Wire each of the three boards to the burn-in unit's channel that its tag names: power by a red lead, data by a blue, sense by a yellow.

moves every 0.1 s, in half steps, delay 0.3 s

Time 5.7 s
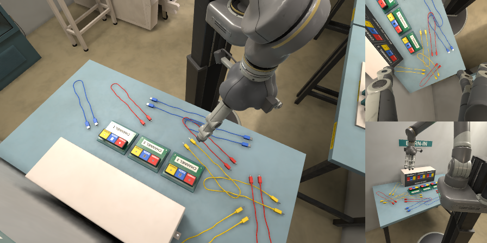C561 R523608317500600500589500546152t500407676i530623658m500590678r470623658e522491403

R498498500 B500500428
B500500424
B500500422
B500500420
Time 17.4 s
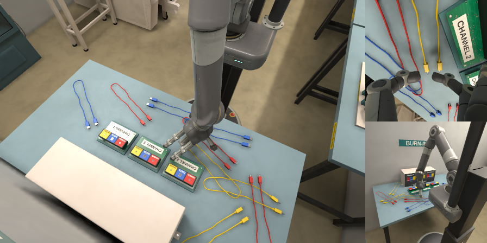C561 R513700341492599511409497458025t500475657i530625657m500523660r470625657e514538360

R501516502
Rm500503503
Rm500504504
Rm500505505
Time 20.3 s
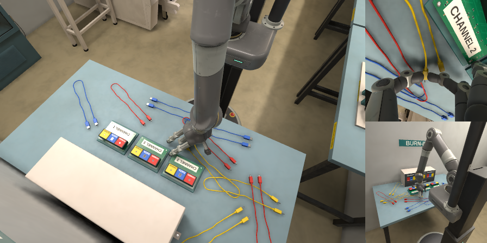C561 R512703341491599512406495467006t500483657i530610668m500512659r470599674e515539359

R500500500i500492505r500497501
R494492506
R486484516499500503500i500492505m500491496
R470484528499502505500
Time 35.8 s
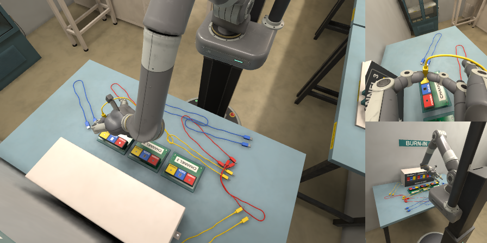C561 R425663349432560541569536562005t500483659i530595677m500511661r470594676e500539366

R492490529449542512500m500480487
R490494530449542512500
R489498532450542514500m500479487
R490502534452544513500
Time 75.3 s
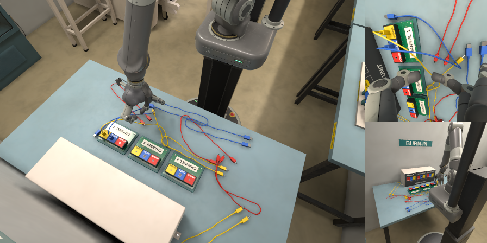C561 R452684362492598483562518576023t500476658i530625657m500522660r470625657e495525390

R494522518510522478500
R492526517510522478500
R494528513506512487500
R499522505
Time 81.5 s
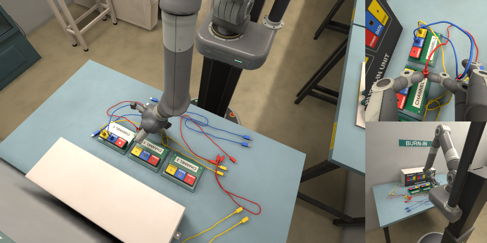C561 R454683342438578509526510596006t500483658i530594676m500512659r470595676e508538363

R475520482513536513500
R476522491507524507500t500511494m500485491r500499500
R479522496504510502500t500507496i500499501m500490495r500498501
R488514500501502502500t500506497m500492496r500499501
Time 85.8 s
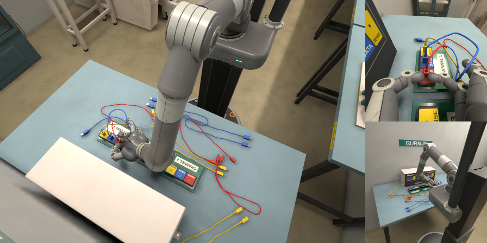C561 R433696336430557543551499586006t500484658i530594676m500513659r470594676e504569346

R500498500t500514491i500508496m500477486r500508497
Rt500503497i500520489m500493495r500520489
Rt500495500i500524486m500505500r500523487
Rt500494500i500521486m500507500r500520487
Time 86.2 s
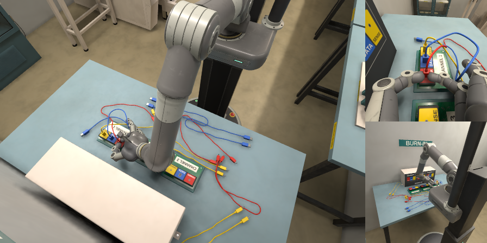C561 R433695336430558543551498586006t500484658i530598674m500513660r470598675e504568346

Rt500494500i500513490m500508501r500514489
Ri500507494m500505501
Rt500499500m500501500
R500498500
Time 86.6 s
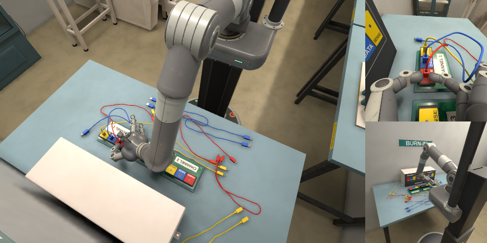C561 R433695336430558543552499586016t500479658i530621660m500519660r470620661e504568346

R498488501499498498500i500501499m500499500
R497478502498496497500
R493474504495494496500
R491476505495492496500
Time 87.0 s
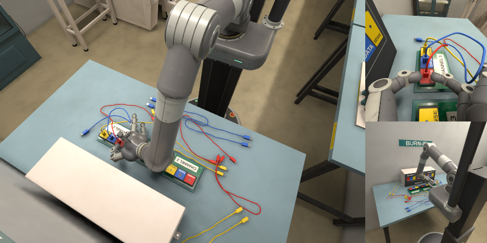C561 R433694336430558542551499586018t500478658i530624657m500520660r470624657e504567347

R490480506495494496500
R490486506
R495492503
hold
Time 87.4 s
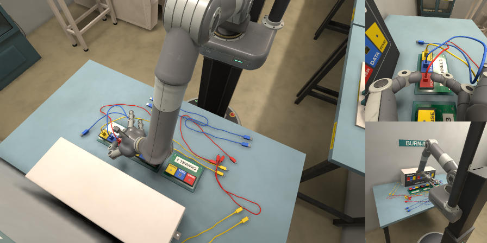C561 R431689337430561537547500588018t500478658i530625657m500520660r470624657e504559350

hold
Rt500504500m500496500
Rt500505500m500495500
Rm500495500
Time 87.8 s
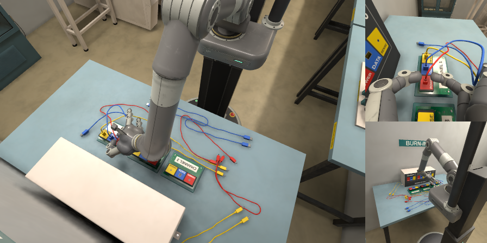C561 R430688337430562537547500588018t500478658i530625657m500520660r470624657e503558351

Rt500504500m500495500
Rt500503500m500495500
Rt500503500m500495500
Rt500504500m500495500
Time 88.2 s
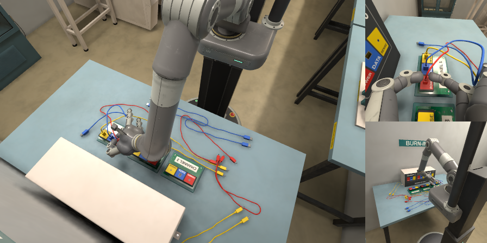C561 R430688337430562537547500588008t500483658i530625657m500514660r470624657e503558351

Rt500504500m500495500
R500502500t500504500m500495500
R498506501t500505499m500499499
R498512501t500508495i500497503m500487492r500497503
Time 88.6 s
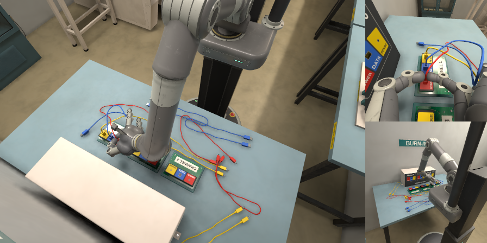C561 R430688337430562537547500588001t500486659i530625657m500510661r470624657e503558351

R498516501t500515490i500493506m500476484r500494505
R500518500t500519486i500493506m500468476r500493506
R500520500i500492506r500492506
R500522500t500517489i500492506m500472480r500492506
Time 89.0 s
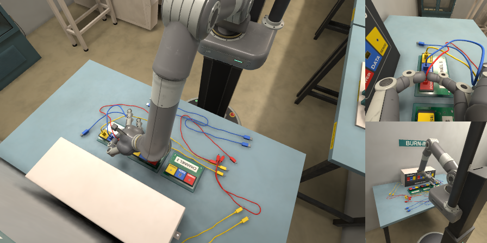C561 R430689337430562537547501588000t500488657i530621660m500509659r470621660e503559351

R503524501i500492506m500473482r500492506
R503526501t500515491i500492505r500492505
Ri500492505r500492505
Ri500492505r500492505
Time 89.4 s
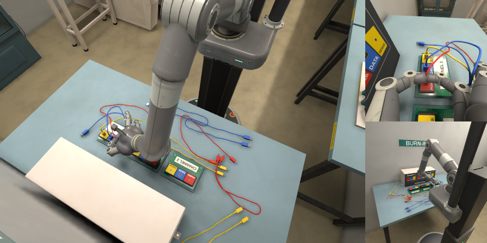C561 R429690337430562536547501588000t500490655i530613666m500506657r470613666e503560351

Ri500492505r500492505
Ri500492505r500492505
hold
hold
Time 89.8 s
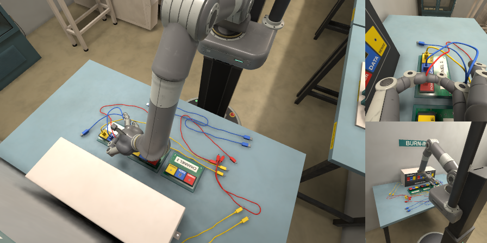C561 R429690337430562536547501588000t500490654i530604672m500506656r470604672e502560351

hold
R502512499
R500500500i500501499m500474483
R500500500t500509495i500507496m500482489r500507496
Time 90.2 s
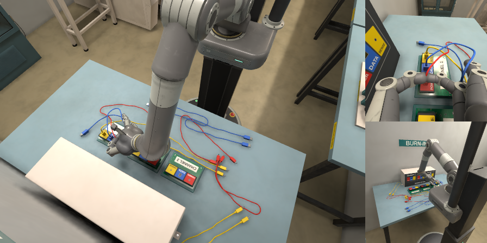C561 R429690337430562536547501588000t500490654i530598675m500506656r470598675e502560351

Rt500497500i500514491m500499498r500515491
R499502498t500489503i500523484m500512502r500523484
Rt500488503i500520486m500514503r500519486
Rt500488503i500514489m500514503r500515488
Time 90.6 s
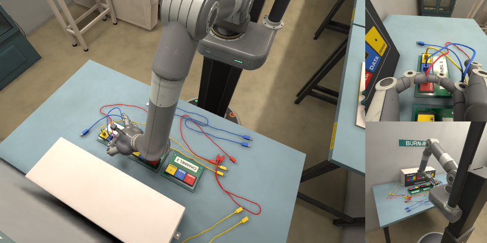C561 R430689337431562536547500588000t500488656i530607670m500507658r470607670e503559351

Rt500494501m500507501r500511491
Rt500498500m500502500r500508493
R503498501t500498500m500501500r500505495
R515490493t500499500
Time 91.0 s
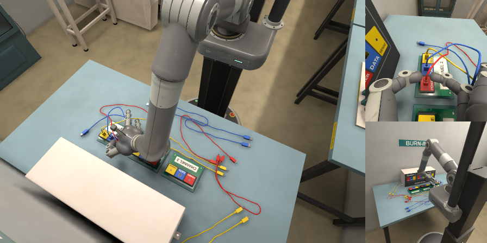C561 R429689337430562537547500588021t500477658i530624658m500521660r470624657e503559351

R528482485499498498500r500501499e508482505
R540476481490496492500r500502498
R544476480481494484500r500502498
R546476479474490476500r500501499
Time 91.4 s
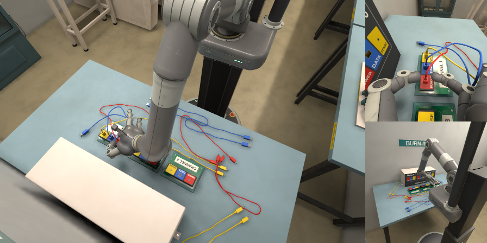C561 R434687335431563535546501589022t500476658i530625657m500522660r470626655e504557351

R546478479470488474500r500500499
R546480479470488474500r500499500
R544482480477490477500r500500499
R538484482482494483500r500504496
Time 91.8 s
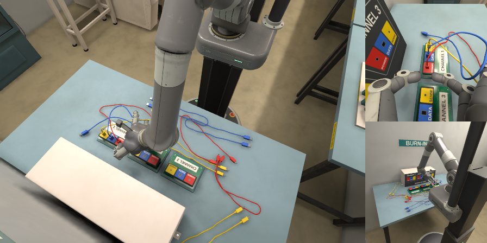C561 R443682330439577518540510591023t500476658i530625657m500522660r470626655e503542362

R530488484488496488500r500507493
R518494491r500507492
Rr500505494
Rr500504497
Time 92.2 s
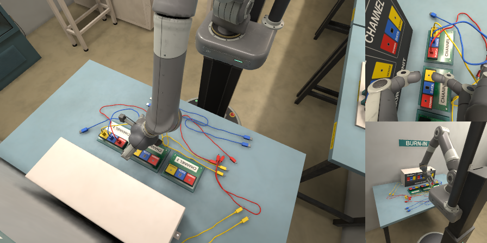C561 R452679326449586503537519591023t500476658i530625657m500522660r470623659e503534370

hold
R500500500r500502498
Rr500499500
Rr500499501
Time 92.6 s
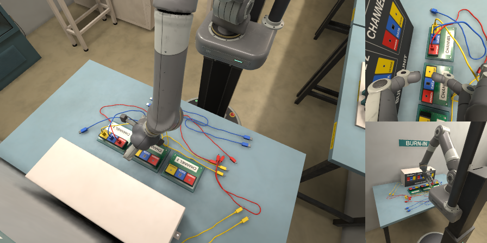C561 R452679326450586503537519591023t500476658i530625657m500522660r470625657e503534370

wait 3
R517488497500500496500
R538478493499500491500
R563482488497500483500
R582494485497502476500
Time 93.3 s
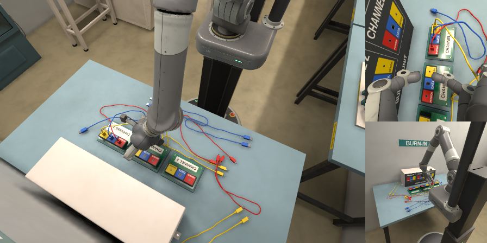C561 R453679325450587503537518591023t500476658i530625657m500522660r470624657e503533371

R596498481497502476500
R606500478497502480500
R610502477498500485500e510498497
R613504478499500487500
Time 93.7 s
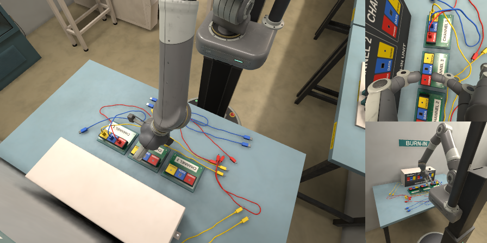C561 R471676322464593501541515590023t500476658i530625657m500522660r470624657e504529375

R611504479499500487500
R611502479499502487500
R611502479499502487500
R612504476500500488500
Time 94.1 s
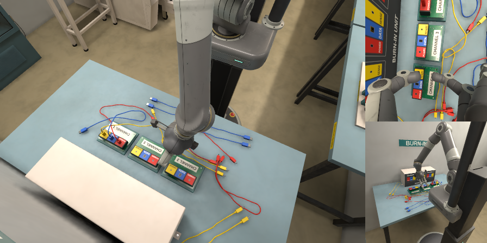C561 R496676317473596500542512590023t500476658i530625657m500522660r470624657e508529373

R610504477499500487500
R609504478498500485500
R604502479496500482500
R596502481498502478500
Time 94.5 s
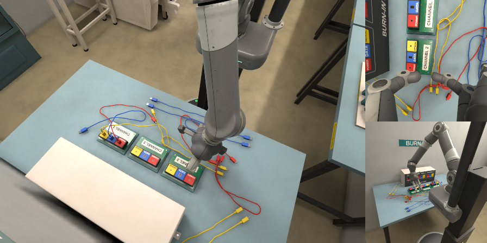C561 R518677312481598500544509589023t500476658i530625657m500522660r470624657e513530368

R578504485499502475500
R558504488497502476500
R538506493497502483500
R521508496498500489500
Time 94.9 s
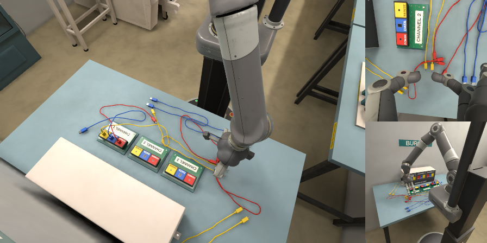C561 R543678308497600498546503589023t500476658i530625657m500522660r470624657e514533365

hold
R500502500
hold
hold
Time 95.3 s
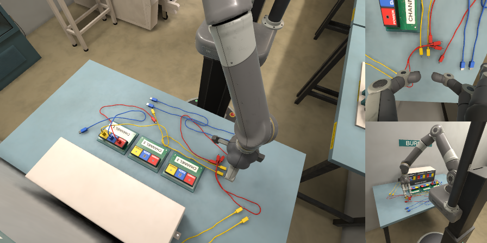C561 R549679306506600497547500588023t500476658i530625657m500522660r470624657e511536364

hold
R498498504493490504500t500496500m500504500
R497498507487478510500t500489501m500510500
R497500511482466516500
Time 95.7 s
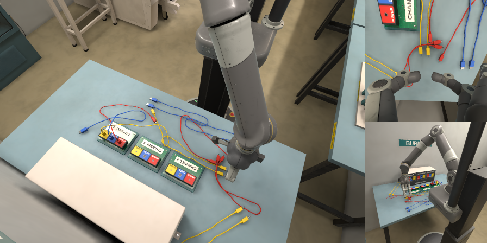C561 R549679306506600497547500588023t500476658i530625657m500522660r470624657e510536364

R496506512478456518500t500492500
R492508514478450514500
R489510516479450508500e539476514
R489510516485460502500e525484510
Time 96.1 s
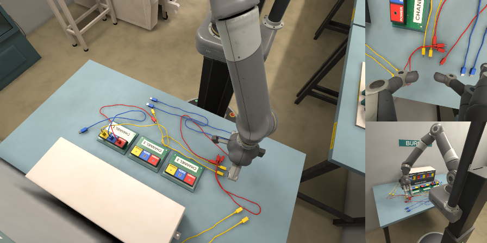C561 R548679308499599486527513595039t500468659i530625657m500530660r470624657e519530366

R492510514492470498500e522490505
R491510512495474499500e505496501
R489512516496472498500
R484516519499464494500
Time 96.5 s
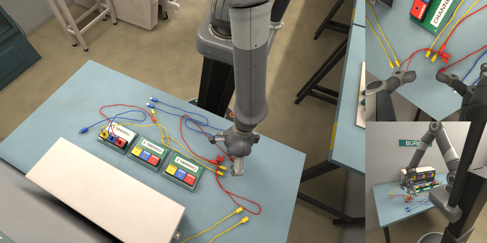C561 R546681311502596473494527596043t500465658i530625657m500532660r470624657e526526368

R481518519501458495500
R487516517505456497500
R489514513506454499500e550502481
R494512509508452502500e549508480
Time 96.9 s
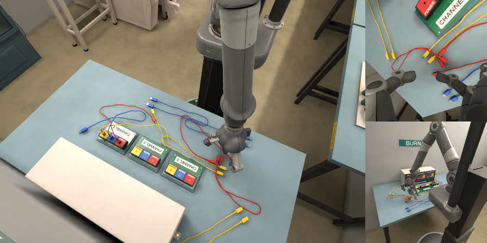C561 R543685315512596473471529591043t500465658i530625657m500532660r470624657e520528368

R489512509513452506500e562512474
R494508506516452511500e577514472
R499508503519452516500e587518473
R498506501519456516500e584520477
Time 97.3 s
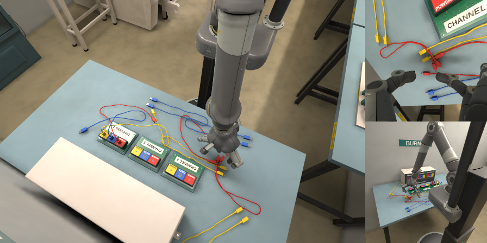C561 R541688318520597486436523573043t500465658i530625657m500532660r470624657e532529363

R498506501517462516500
R500508500511472514500e566520485
R502510499508482509500e551520488
R502508499503492505500
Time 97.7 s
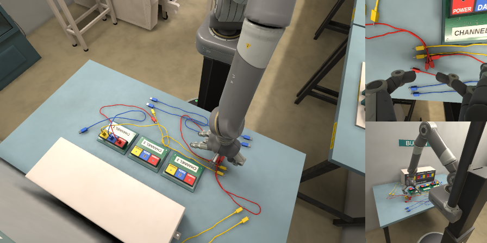C561 R540689319510599505413506549043t500465658i530625657m500532660r470624657e549533359

R500506500501498502500
hold
hold
hold
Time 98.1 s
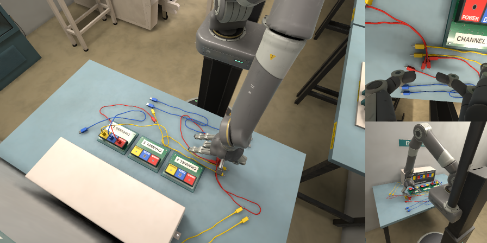C561 R540691319505599509409500542043t500465658i530625657m500532660r470624657e555536357

hold
hold
R502514503503500501500t500498501m500499499
R503532505505500501500t500502500i500497503m500493497r500497502
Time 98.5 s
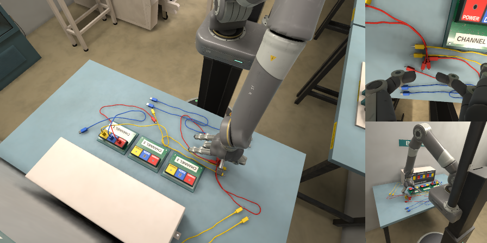C561 R540691319505599509409500542043t500465658i530625657m500532660r470624657e555536357

R504546507510500501500t500501500i500500501m500499500r500501500
R503550505513500502500t500502499i500499501m500495498r500499501
R502548503t500502500i500501499m500502502r500502498
R502542503m500502501
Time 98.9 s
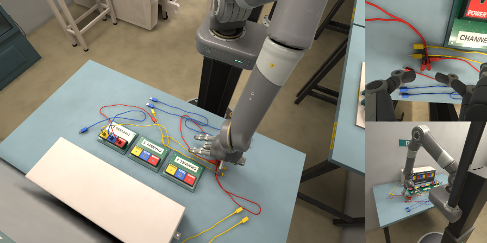C561 R541697320504599514409498542039t500466658i530624658m500528659r470623658e557541352

R499530503i500504497r500501499
R498520501500500500500
R500510500i500502498
hold
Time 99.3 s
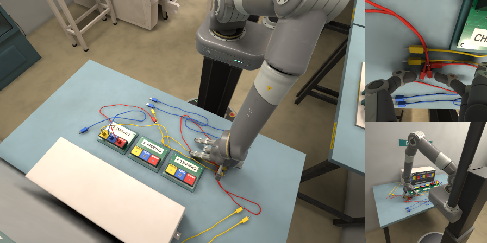C561 R541706321503598517409496542039t500467658i530623659m500530660r470624657e557549347

hold
hold
Rt500499501
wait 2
Rt500504501m500495500
hold
Rt500504500m500495500
Rt500503500m500495500
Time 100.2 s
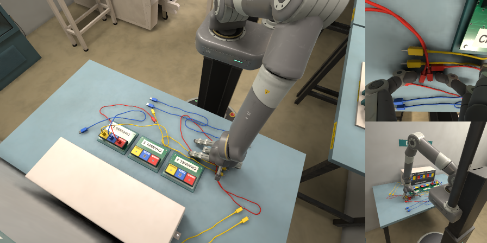C561 R541708321504598517409496542039t500468657i530625657m500530660r470625657e557550346

Rt500503500m500495500
Rt500498500m500495500
Rt500498501m500499500
Rt500500499i500498502m500498499r500498502
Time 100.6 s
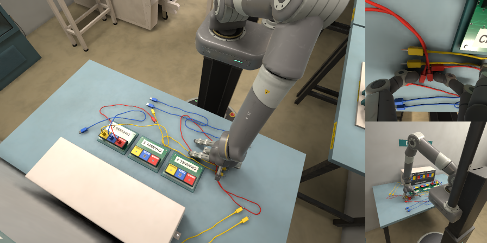C561 R541708321504598517409496542029t500472657i530625657m500524660r470625657e557550346

Rt500502499i500493506m500496497r500494505
Rm500495497r500493506
Rt500504500i500493506m500494498r500492506
Ri500492506r500492506
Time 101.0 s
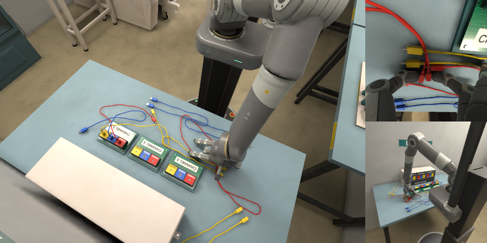C561 R541708321504598517409496542027t500472657i530624658m500522660r470624657e557550346

Ri500492506r500492506
Rt500504499i500492506m500495499r500492505
Ri500492506r500492505
Rr500492505
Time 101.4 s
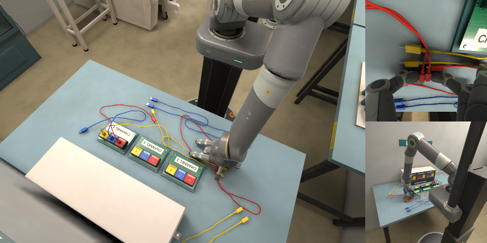C561 R541708321503598518409495542022t500474657i530620661m500519659r470615665e558550347

Rt500504499i500492506m500494498r500492505
Rr500492505
Rr500491504
Rt500504499i500492506
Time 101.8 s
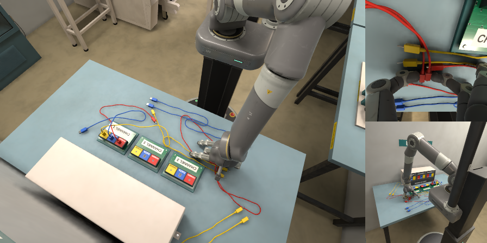C561 R541707321502598518409495542022t500474657i530619662m500519660r470604672e558550347

hold
Rr500496502
Ri500492506r500496502
Rm500493497
hold
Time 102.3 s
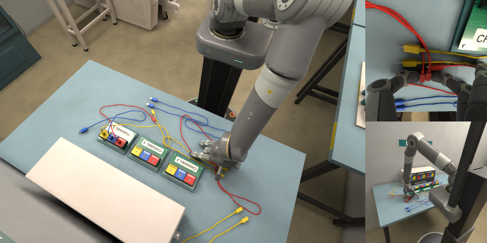C561 R541707321502598518409494542022t500475658i530617663m500519660r470598674e559550347

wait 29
R503500501
R503494501
R502488499i500492506
R500484500i500492505
R500484500t500504498i500493505
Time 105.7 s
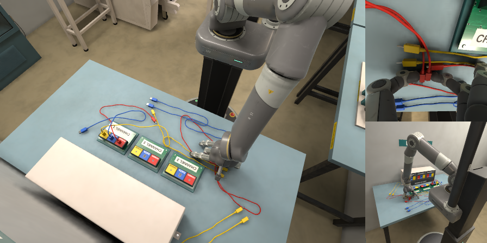C561 R541707321502598518409494542022t500475658i530616664m500519660r470597675e559550347

R500486500i500496502
R501482497i500496502
R504474491i500499500
R511470484i500504497
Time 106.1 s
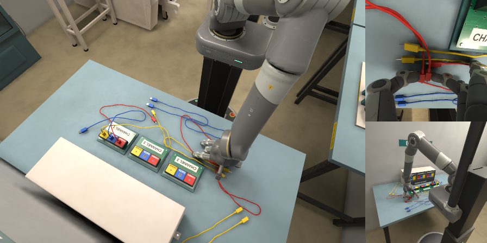C561 R541704321503598517409496542022t500475658i530608670m500519660r470595676e558547349

R523470479
R530472477
R535476476
R534482479
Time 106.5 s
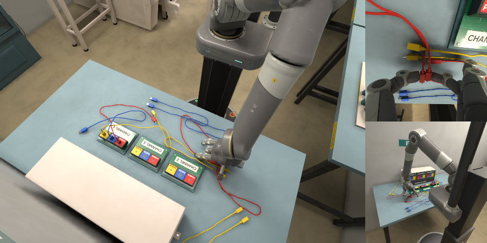C561 R544697318503598517409496542021t500475658i530601675m500519660r470595676e560543351

R529488482
R522492486
R514494492
R509496495
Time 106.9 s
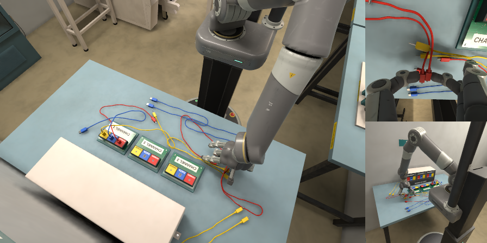C561 R551693313503598517409496542021t500475658i530601674m500519660r470595676e565543353

hold
hold
hold
hold
